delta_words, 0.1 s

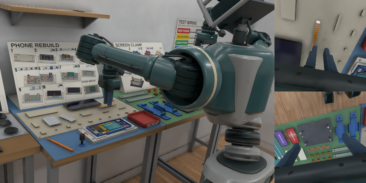R 343 189 1204, 0 100 0, -74 0 -67, 110. L -89 422 1088, 1 100 -1, 67 -1 -74, 18. Base. Camera 460, 4 31 95, 99 -11 0

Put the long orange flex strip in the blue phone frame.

R right 0 L left 2 down 11 away 23 tipaway 0 B500500500
